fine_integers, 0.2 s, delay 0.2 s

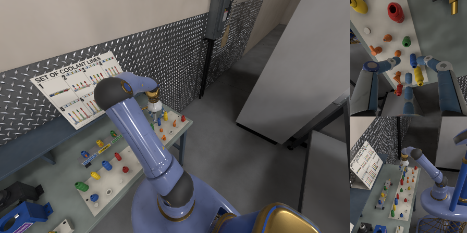R 442 -262 106, 0 1 -100, 66 -75 0, 41, tips 0 -29 146, 25 14 146, -25 15 146. Base. Camera -9 90 729, 43 -52 -74, -77 -64 0
44171,-26228,10584,-29349,-11008,-107,4146,0,-2868,14636,2514,1423,14642,-2461,1461,14647,0,0,0

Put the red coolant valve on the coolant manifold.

40178,-32584,10436,-22958,-21369,-84,4141,0,-2868,14641,2523,1370,14639,-2454,1490,14635,1,-4,-2
